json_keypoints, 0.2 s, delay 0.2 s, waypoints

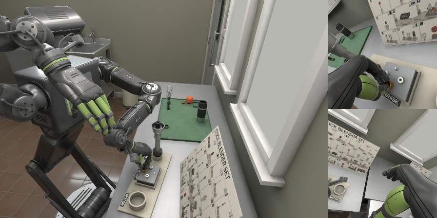R 392 -245 443, 0 0 -100, 100 0 0, 96, tips 15 -12 123, 21 106 124, 4 106 125, -13 107 122, -28 104 102. L 415 -30 78, 0 0 -100, -51 -86 0, 3, tips 15 -38 124, 24 -55 126, 6 -56 125, -10 -40 66, -21 -39 59. Base. Camera 709 -552 721, -32 80 -51, 92 39 3
{"right": {"points": [392.1, -245.5, 563.0, 333.9, -245.3, 443.1, 449.9, -245.3, 442.9], "thumb": [15.0, -12.0, 123.1], "index": [21.1, 105.6, 124.2], "middle": [4.0, 106.3, 125.3], "ring": [-12.5, 106.7, 121.6], "little": [-28.1, 104.4, 102.2]}, "left": {"points": [415.0, -30.8, 197.6, 408.9, -40.1, 77.5, 420.5, -20.5, 77.6], "thumb": [14.5, -38.0, 124.5], "index": [24.1, -55.5, 125.8], "middle": [6.4, -56.1, 125.2], "ring": [-10.3, -40.1, 66.2], "little": [-21.2, -39.2, 59.5]}, "base": [0.0, 0.0, 0.000]}

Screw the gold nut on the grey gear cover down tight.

{"right": {"points": [391.6, -244.7, 563.1, 333.5, -244.6, 443.1, 449.5, -244.6, 443.0]}, "left": {"points": [415.3, -30.3, 190.7, 411.6, -40.3, 70.6, 418.8, -18.5, 70.7], "thumb": [14.8, -37.9, 124.8], "index": [24.1, -55.4, 125.8], "middle": [6.1, -56.4, 125.4], "ring": [-9.5, -40.2, 65.5], "little": [-20.9, -39.2, 59.6]}, "base": [-0.3, 0.7, 0.000]}
